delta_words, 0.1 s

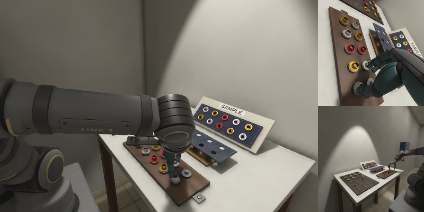R 36 313 363, 0 100 0, 24 -1 97, 43, tips 12 11 105, 18 67 106, 3 68 105. Base. Camera 359, 0 38 93, 100 0 0

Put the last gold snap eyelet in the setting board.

R left 27 up 13 away 58 tipaway 0 open 1t500500500i500500500m500500500 B500500500
